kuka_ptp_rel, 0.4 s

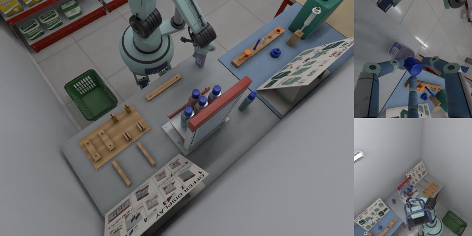R joints -28 -5 133 26 58 -102, 160 217 151, -40 30 -87, -29 85 43, 42, tips 0 -29 146, 25 14 147, -25 15 146. Torso joints 185. Base. Camera 726 -189 975, -31 15 -94, 41 91 1

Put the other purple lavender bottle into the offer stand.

PTP_REL {A1 -0.34, A2 0.38, A3 0.35, A4 0.26, A5 -0.76, A6 -0.10}
GRIP(40.2)
SET_thumb({thumb_x 0.0, thumb_y 2.3, thumb_z 1.7})
SET_index({index_x -0.7, index_y -0.4, index_z 1.5})
SET_middle({middle_x 0.6, middle_y -0.9, middle_z 2.3})
